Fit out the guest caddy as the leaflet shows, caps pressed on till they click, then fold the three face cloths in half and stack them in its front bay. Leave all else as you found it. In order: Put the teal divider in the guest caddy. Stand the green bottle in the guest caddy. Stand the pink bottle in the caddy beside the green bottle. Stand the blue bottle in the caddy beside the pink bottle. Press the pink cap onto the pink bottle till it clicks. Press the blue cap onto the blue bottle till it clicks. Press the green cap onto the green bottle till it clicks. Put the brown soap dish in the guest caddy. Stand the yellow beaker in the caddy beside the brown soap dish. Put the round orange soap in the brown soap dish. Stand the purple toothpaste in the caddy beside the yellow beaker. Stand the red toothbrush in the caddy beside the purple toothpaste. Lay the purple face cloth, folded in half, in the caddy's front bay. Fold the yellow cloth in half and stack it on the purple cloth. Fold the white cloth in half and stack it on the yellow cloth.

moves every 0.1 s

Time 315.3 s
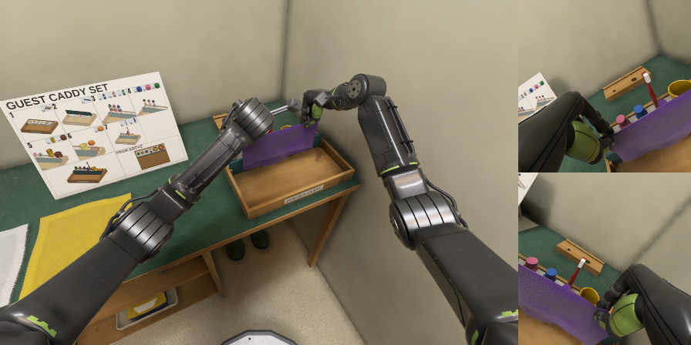C548 R537609399479597513459479589002t515532623i517548625m504550624r488546621l473549610e573591302 L494608379504597524540521411006t514466623i519452625m504438624r488450622l472449609e447597300 E500548

R500500497 L500500497
R501501496 L501502496
R502504494 L502505494
R503506492 L502507492
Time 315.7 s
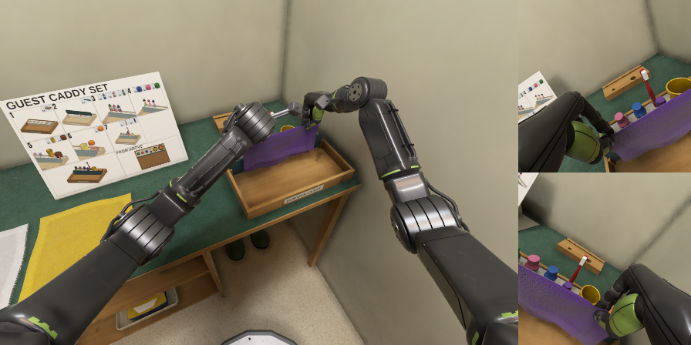C548 R537610397479597513459479589002t515532623i517548625m504550624r488546621l473549610e574592301 L495609378504597525540521411006t514466623i519452625m504438624r488450622l472449609e447598300 E500548

R503508490 L503508490
R504508490 L503507490
R504509490 L503508490
R503508491499500500500 L503508491
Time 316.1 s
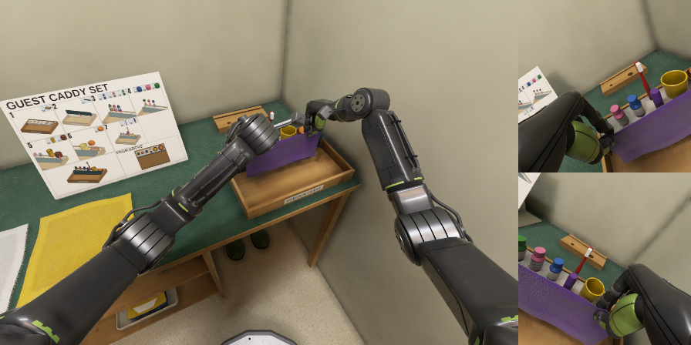C548 R539614394479597513459479589002t515532623i517548625m504550624r488546621l473549610e576596298 L496613374504597525540521411006t514466623i519452625m504438624r488450622l472449609e447602297 E500548

R503508491 L503509491
R504508490 L504509490
R504508490 L504508490
R503507490 L503507490499500500500
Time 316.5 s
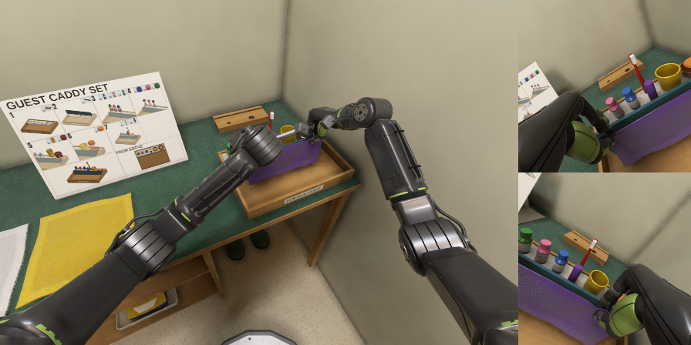C548 R541618390479597512459480589002t515532623i517548625m504550624r488546621l473549610e578600294 L498617371504597525540521411006t514466623i519452625m504438624r488450622l472449609e448604295 E500548

R503508490 L503508490
R503508490 L503508490
R503508490 L503508490
R504508490499500499500 L503508490
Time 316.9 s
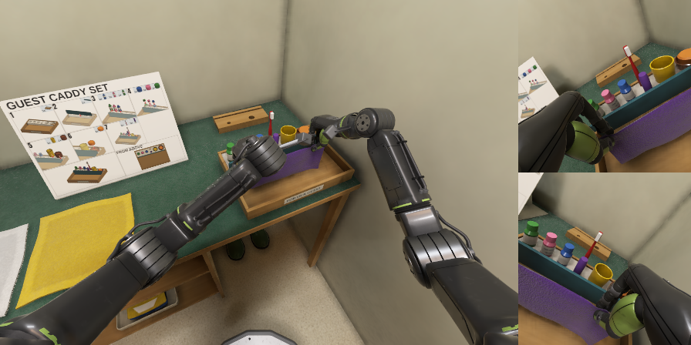C548 R543623386479597512459480589002t515532623i517548625m504550624r488546621l473549610e581603290 L500621367504597524540520411006t514466623i519452625m504438624r488450622l472449609e448607293 E500548

R504508490 L503508490
R503508490 L503508490499500499500
R503507490 L503508490
R503507490499500500500 L503508490e499503498
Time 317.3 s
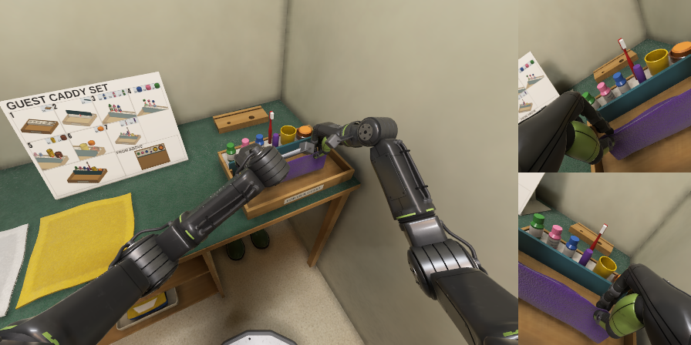C548 R544627382480597511459481589002t515532623i517548625m504550624r488546621l473549610e583606287 L502625363505597523540519410006t514466623i519452625m504438624r488450622l472449609e448610290 E500548

R503508491 L503508490
R503508491 L503507490499500500500
R504507490 L503508490
R504508490 L503508490
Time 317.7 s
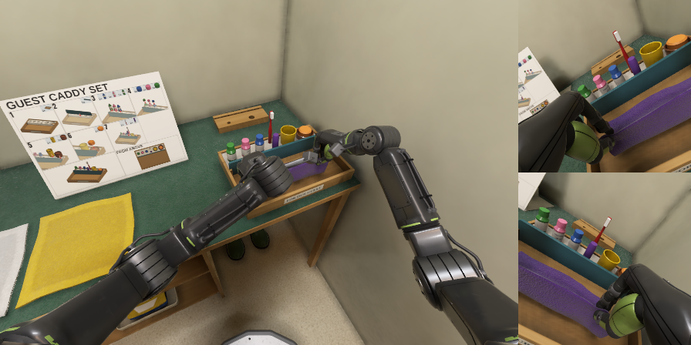C548 R546630378480597511459482590002t515532623i517548625m504550624r488546621l473549610e584609283 L504629359505597522540518410006t514466623i519452625m504438624r488450622l472449609e448611288 E500548

R503508490499500499500 L503508490
R503508490 L503508490
R503507490 L503507491
R503507491 L503507491499500499500
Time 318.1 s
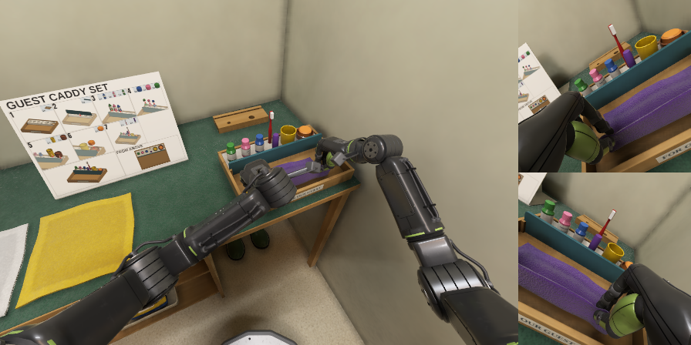C548 R548634374480598510459483590002t515532623i517548625m504550624r488546621l473549610e586611279 L506632355505597522540518410006t514466623i519452625m504438624r488450622l472449609e449613286 E500548

R502505493 L502505493
R501502496 L501503495
R500500498
hold
hold
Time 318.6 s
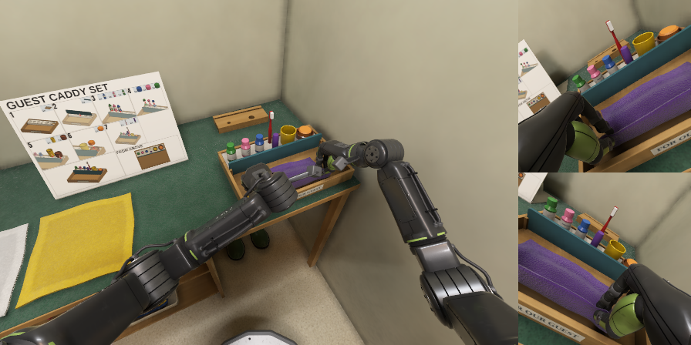C548 R548636373480598510459483590002t515532623i517548625m504550624r488546621l473549610e587612277 L506634353506598521540517410006t514466623i519452625m504438624r488450622l472449609e449615285 E500548

hold
hold
hold
R498498499 L498499499
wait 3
Rt502516495i502490496m500499499r500501500l499502500 Lt503483495i500510496r500499500l500499500
Rt501508498i503500499m500505500r499508501l498508501 Lt502492498i502497501m500498501r499493500l500494500
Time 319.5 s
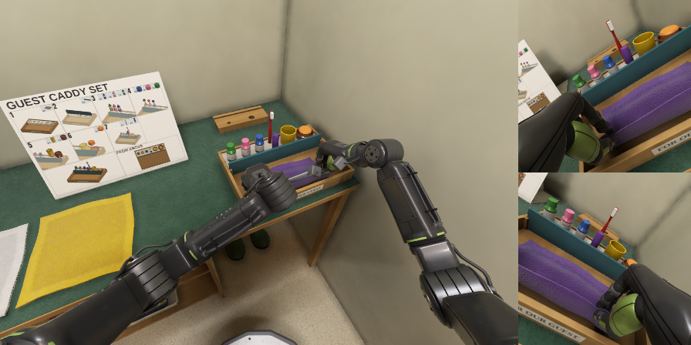C548 R548635373480598510459483590002t515532623i518548625m504550624r488546621l473549610e587612277 L506634353506598521540517410006t514466623i519452625m504438624r488450622l472448609e449615285 E500548

Rt501500500i502512501m500512501r499516502l499515500 Lt501502500i502488501m500497501r500492499l500487500
Rt500496501i502517501m500512501r500519502l501513500 Lt501506501i502485501m500496501r500487500
Rt499494501i502516500m500511501r500512500l501510499 Lt501508501i501485499r500489500l500493500
Ri501509500m500505501l501507499 Li500491499l501494500
